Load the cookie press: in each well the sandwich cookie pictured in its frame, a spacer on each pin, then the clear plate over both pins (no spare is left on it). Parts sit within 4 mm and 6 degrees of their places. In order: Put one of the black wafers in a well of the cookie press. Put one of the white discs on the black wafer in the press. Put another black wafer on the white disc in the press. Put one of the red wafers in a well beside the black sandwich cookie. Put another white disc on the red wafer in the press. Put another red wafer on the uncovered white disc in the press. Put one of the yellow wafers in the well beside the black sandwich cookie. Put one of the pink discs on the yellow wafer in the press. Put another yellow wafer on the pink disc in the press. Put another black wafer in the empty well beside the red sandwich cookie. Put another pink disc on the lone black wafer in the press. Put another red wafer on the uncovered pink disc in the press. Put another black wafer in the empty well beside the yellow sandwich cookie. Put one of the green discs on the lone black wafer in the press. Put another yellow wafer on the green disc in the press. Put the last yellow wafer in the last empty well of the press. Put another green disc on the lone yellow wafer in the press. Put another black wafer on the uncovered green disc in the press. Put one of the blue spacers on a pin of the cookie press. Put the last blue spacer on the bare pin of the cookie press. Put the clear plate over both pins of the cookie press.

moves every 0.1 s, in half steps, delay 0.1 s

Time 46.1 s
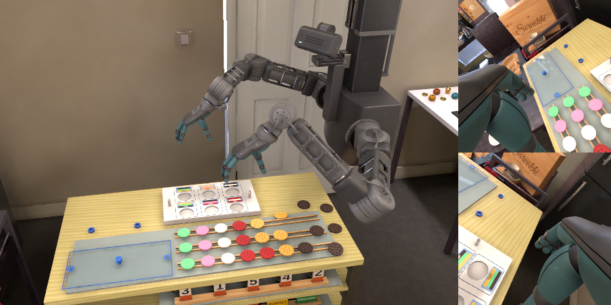C533 R466714607500600500401500484096t515488623i521606624m504606625r487607622e525675696 L511689519500600500599500516096t515512623i521394624m504394625r487393622e600695490

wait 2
R500496500
R500492500e500492500 Le504494499
R500488500e500486500 L500502500
R500486500e500484500 Le511488497
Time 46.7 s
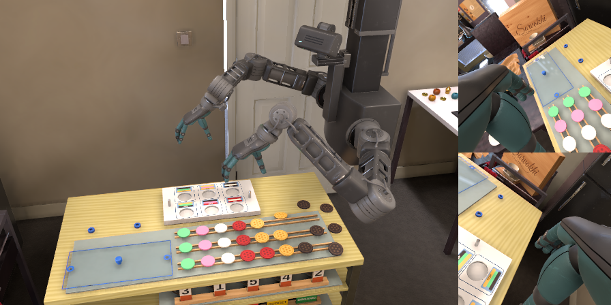C533 R466712607500600500401500484096t515488623i521606624m504606625r487607622e525674696 L511689519500600500599500516096t515512623i521394624m504394625r487393622e600695490

R500482500e500482500 Le511488497
R500478500e500478500 L500500500e511484497
R500474500e500474500 Le514480497
R500472500e500472500 Le515478495
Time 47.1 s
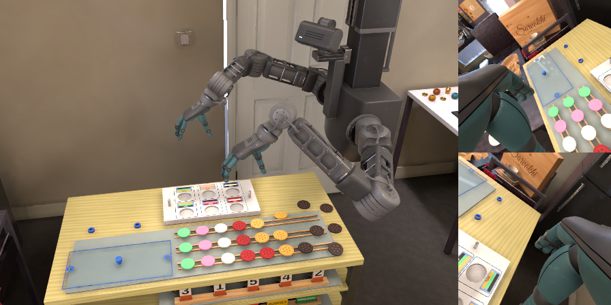C533 R466708607500600500401500484096t515488623i521606624m504606625r487607622e525669696 L511689519500600500599500516096t515512623i521394624m504394625r487393622e603691489

R500468500e500468500 Le518474495
R500466500e500466500 Le518472495
R500464500e500464500 Le518470495
R500462500e500462500 L500502500e518470495
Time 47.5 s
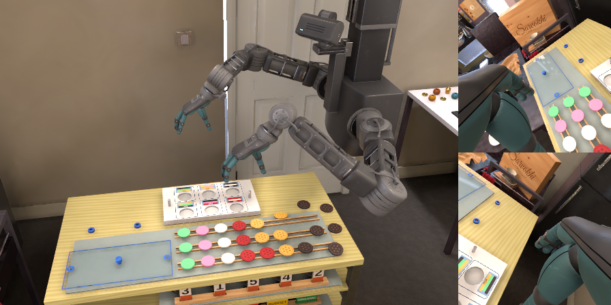C533 R466700607500600500401500484096t515488623i521606624m504606625r487607622e525662696 L511689519500600500599500516096t515512623i521394624m504394625r487393622e607685488

R500458500e500460500 Le520468497
R500458500e500458500 Le520466497
R500456500e500458500 Le520464497
R500456500e500456500 Le518462498
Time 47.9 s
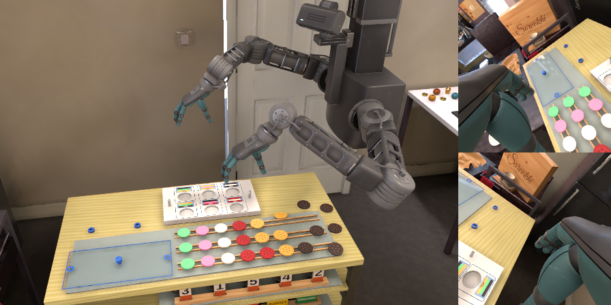C533 R466691607500600500401500484096t515488623i521606624m504606625r487607622e525653696 L512690519501600500599499516096t515512623i521394624m504394625r487393622e611678487

R500454500e500454500 Le518460498
R500452500e500454500 Le518458498
R500452500e501454499 Le517458497
R500458500e501458499 Le513464498
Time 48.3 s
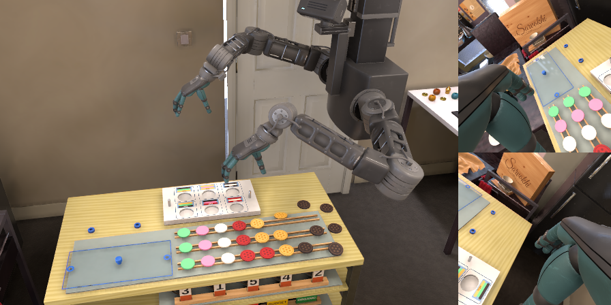C533 R466681607500600500401500484096t515488623i521606624m504606625r487607622e525643695 L511690519501600500599499516096t515512623i521394624m504394625r487393622e614669487

R500462500e500462500 Le511466500
R500460500e500462500 L499500499e511464500
R500460500e500462500 Le511464500
R500462500e500462500 Le510466498
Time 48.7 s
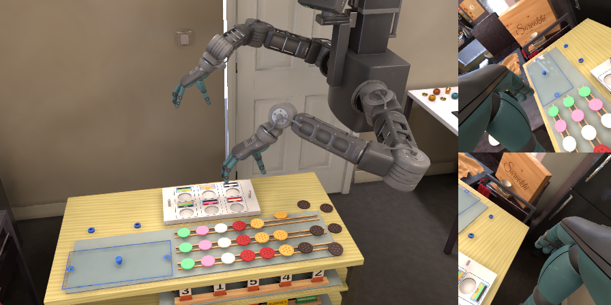C533 R466674607500600500401500484096t515488623i521606624m504606625r487607622e525637695 L511690519500600500599499516096t515512623i521394624m504394625r487393622e616664487

R500464500e500462500 Le508464500
R500464500e500462500 Le508464500
R500462500e500462500 Le508466500
R500462500e500462500 Le506466500
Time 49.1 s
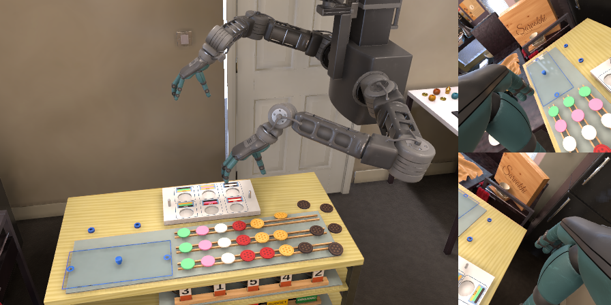C533 R466665607500600500401500484096t515488623i521606624m504606625r487607622e525627695 L511689519500600501599499516096t515512623i521394624m504394625r487393622e618655487

R500464500e500462500 Le506466500
R500466500e500464500 Le506466500
R500468500e499466501 L501500499e506468500
R500472500e499466501 Le503468500
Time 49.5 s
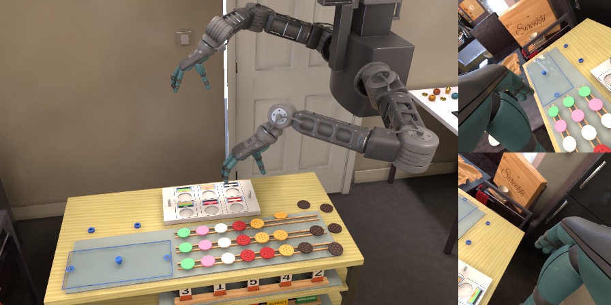C533 R466658607500600500401500484096t515488623i521606624m504606625r487607622e525621695 L511689519500600501599499516096t515512623i521394624m504394625r487393622e619649487

R500476500e499472501 Le503472500
R500480500e500478500 Le500480500
R500482500e500482500 L500498500e500484500
R500486500e500486500 Le500488500
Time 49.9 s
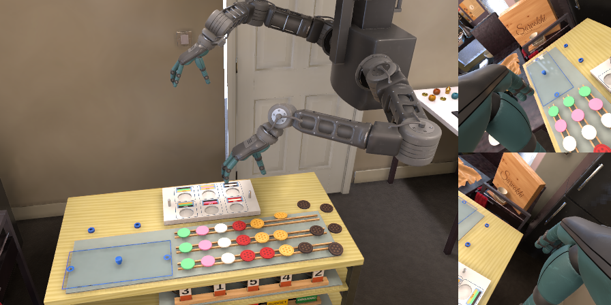C533 R466653607500600500401500484096t515488623i521606624m504606625r487607622e525614696 L511689519500600501599499516096t515512623i521394624m504394625r487393622e619643487

R500488500e500490500
R500494500
hold
hold
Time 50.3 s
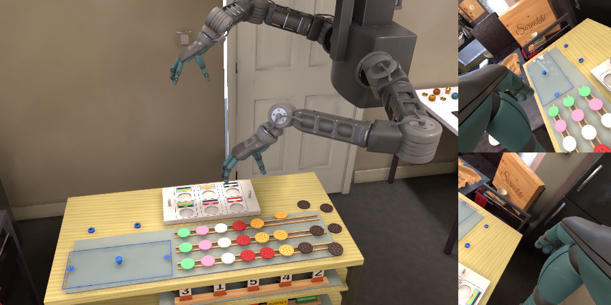C533 R466652607500600500401500484096t515488623i521606624m504606625r487607622e525613696 L511689519501600501599499516096t515512623i521394624m504394625r487393622e619642487

hold
B505500500
B518500500
L497498500499500501500 B532500500
B538500500
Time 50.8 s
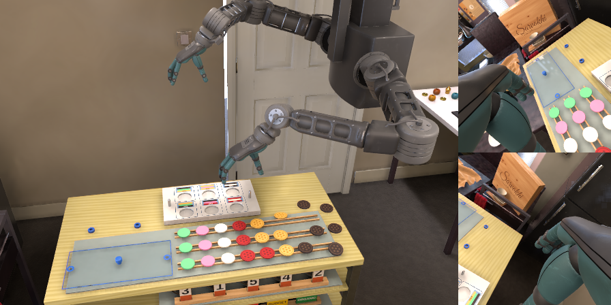C533 R462652607501600500401501484096t515488623i521606624m504606625r487607622e523613695 L508690518501600501599499516096t515512623i521394624m504394625r487393622e617642486

B532500500
B517500500
hold
hold
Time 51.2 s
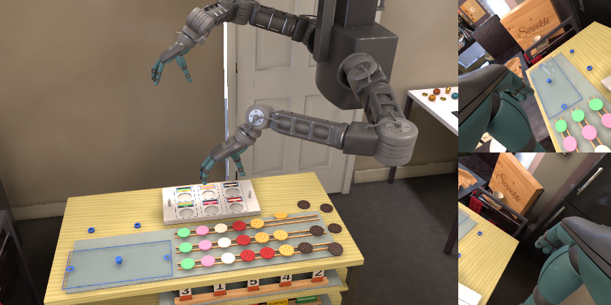C533 R450652605500600500401500484096t515488623i521606624m504606625r487607622e510613693 L496689516500600500599500516096t515512623i521394624m504394625r487393622e604642484

hold
hold
hold
hold
Li499500500m500505500r500501500
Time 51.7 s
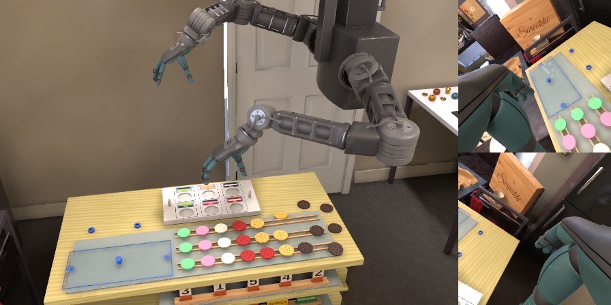C533 R451652605500600500401500484096t515488623i521606624m504606625r487607622e510613693 L497689517500600500599500516096t515512623i521394624m504394625r487393622e605642484

Li497500500m500529496r500518501
Li496500500m501553477r500547490
Li495500500m502553460r502563461
Lm502531455r503544450
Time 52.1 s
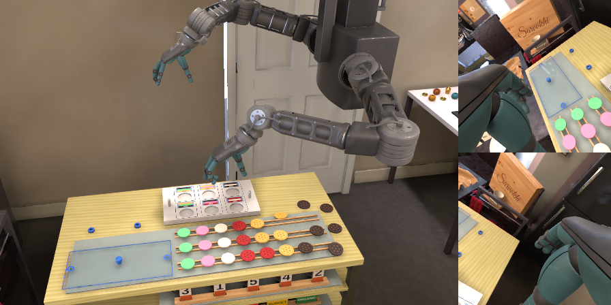C533 R451652605500600500401500484096t515488623i521606624m504606625r487607622e510613693 L497689517500600500599500516081t515512623i518395624m505437612r487428618e605642484

Lm501511471r502518457
Lm500501489
Lm500501497
Lr500500498
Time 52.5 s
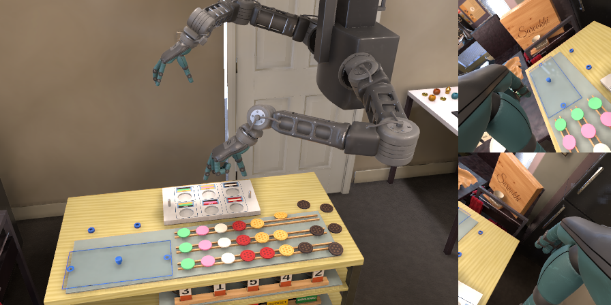C533 R451652605500600500401500484096t515488623i521606624m504606625r487607622e510613693 L497689517500600500599500516072t515512623i515395624m506456575r490460567e605642484

L501502501r500500499
L504510501499504499500
L510520504497510494500
L516532507496516490500
L523542511494522489500
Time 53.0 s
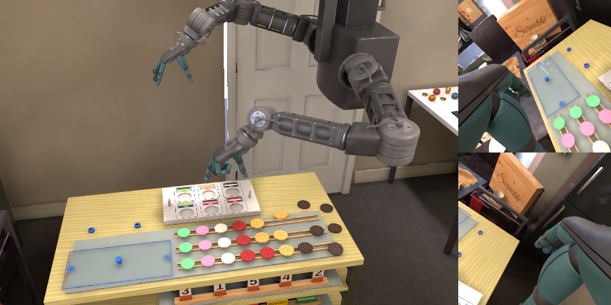C533 R451652605500600500401500484096t515488623i521606624m504606625r487607622e510613693 L498692517502600499599498511072t515512623i515395624m506457575r490460566e605642484

L531554514493528487500
L540562513491532483500
L546570516493538482500
L553576517493544482500
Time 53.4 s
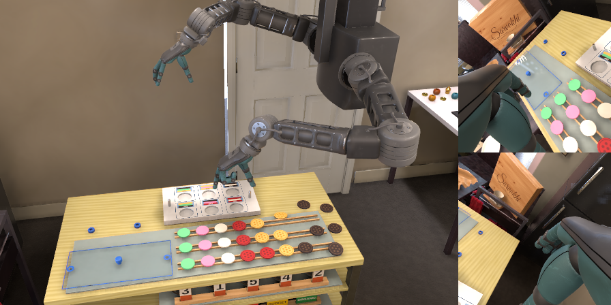C533 R451652605500600500401500484096t515488623i521606624m504606625r487607622e510613693 L504702519510599493599489494072t515512623i515395624m506457575r490460566e606643484

L561582520494548480500
L568584521495550482500
L575584523498554482500
L583584524500556483500
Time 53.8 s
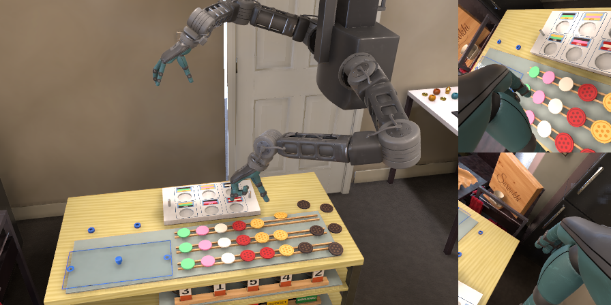C533 R451652605500600500401500484096t515488623i521606624m504606625r487607622e510613693 L517718523519597483589476462072t515512623i515395624m506457575r490460566e608644484

L587584525503558486500
L591580527504558487500
L597576526508558489500
L598570528511556491500
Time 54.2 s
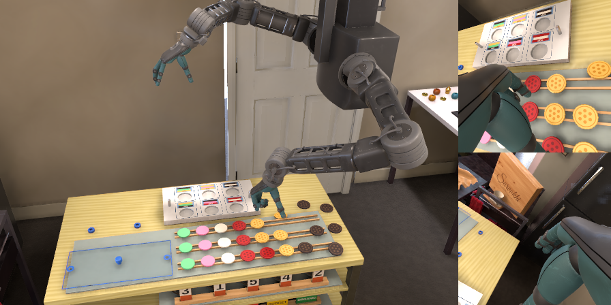C533 R451652605500600500401500484096t515488623i521606624m504606625r487607622e510613693 L538738529521595475559468426072t515512623i515395624m506457575r490460566e612645484

L601564528513554493500
L600558529513552496500
L597552529516550498500
L595546528517546500500
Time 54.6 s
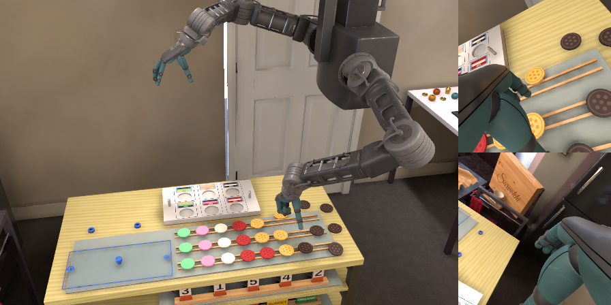C533 R451652605500600500401500484096t515488623i521606624m504606625r487607622e510613693 L559751535515596477525474407072t515512623i515395624m506457575r490460566e615644485

L592538528517542503500
L587532528517538503500
L581526525516534504500
L573522523516530504500
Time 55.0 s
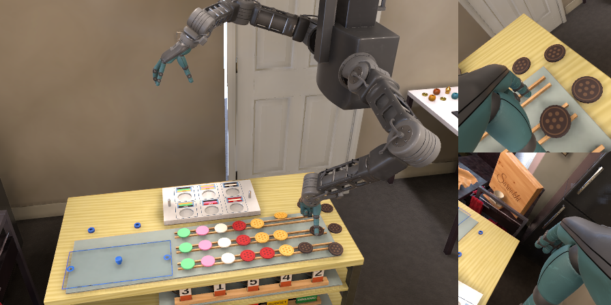C533 R451652605500600500401500484096t515488623i521606624m504606625r487607622e510613693 L577759541508599486496487401072t515512623i515395624m506457575r490460566e617644485

L567516520514526505500
L558512517513522504500
L551508516510518504500
L540506513509514503500
